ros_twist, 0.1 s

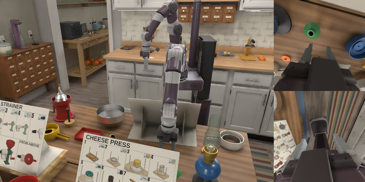R 281 -36 1107, 0 0 -100, 0 -100 0, 94. L 145 673 890, 0 -1 -100, 97 -23 0, 47. Base. Camera 215 1531 1588, 8 -91 -40, -100 -8 -1

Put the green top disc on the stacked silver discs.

right_twist: {linear: {x: 0.000, y: 0.000, z: 0.000}, angular: {x: 0.00, y: 0.00, z: 0.00}}
right_gripper: {position: 0.094}
left_twist: {linear: {x: 0.000, y: 0.000, z: 0.000}, angular: {x: 0.00, y: 0.00, z: 0.00}}
left_gripper: {position: 0.047}
cmd_vel: {linear: {x: -0.028, y: 0.003}, angular: {z: 0.02}}
